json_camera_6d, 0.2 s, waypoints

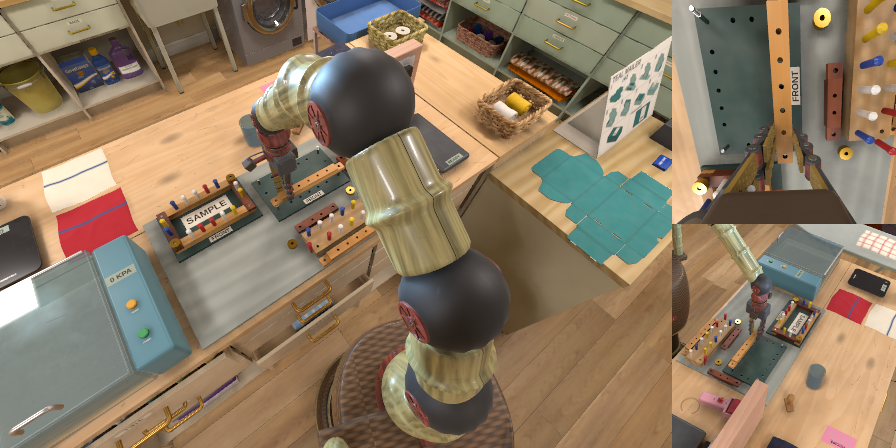R -146 -98 930, -1 51 86, 58 71 -41, 25. Camera 838, 0 -51 -86
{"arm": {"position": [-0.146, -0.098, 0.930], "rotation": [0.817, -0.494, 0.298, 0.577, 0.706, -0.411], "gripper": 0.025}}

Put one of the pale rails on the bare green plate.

{"arm": {"position": [-0.146, -0.095, 0.934], "rotation": [0.812, -0.501, 0.301, 0.584, 0.701, -0.410], "gripper": 0.016}}
